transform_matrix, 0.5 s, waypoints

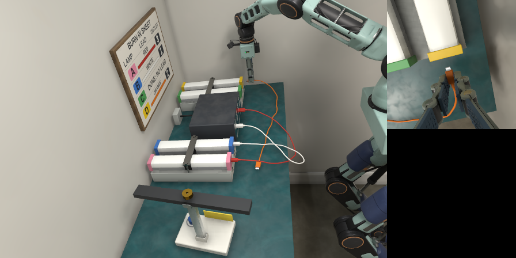R 504 -391 868, 0 -1 -100, -1 -100 1, 12. Base. Camera 391 916 1566, 27 -77 -58, -96 -18 -21
matrix: 1.000 -0.010 0.004 0.504 -0.010 -1.000 -0.005 -0.391 0.004 0.005 -1.000 0.868; gripper: 0.012
base: 0.000 0.000 0.000

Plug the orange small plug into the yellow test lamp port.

matrix: 1.000 -0.011 0.002 0.525 -0.011 -1.000 -0.005 -0.395 0.002 0.005 -1.000 0.867; gripper: 0.000
